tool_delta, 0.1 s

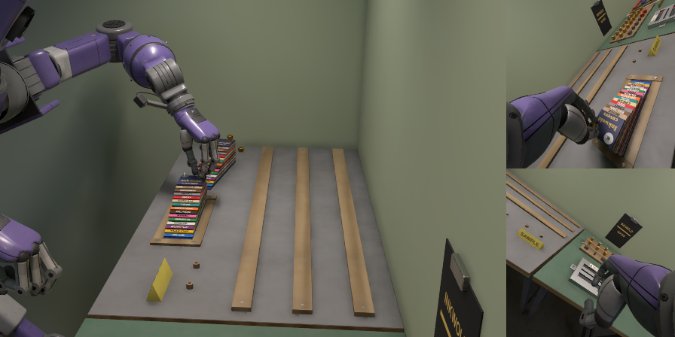R -305 435 680, 0 100 0, 100 0 -8, 16, tips 17 25 107, 17 69 108, 6 44 74, -10 40 66. L -120 479 1266, 1 100 -1, -81 2 59, 5, tips 18 -37 124, 24 -59 125, 5 -57 125, -10 -44 56. Base. Camera 558, 0 35 94, 100 0 0

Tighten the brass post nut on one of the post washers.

R500500500500500500501t500500500i500499500m500500500r500500500 L500500499500500501495t494481492i497512496m501507497r500501500
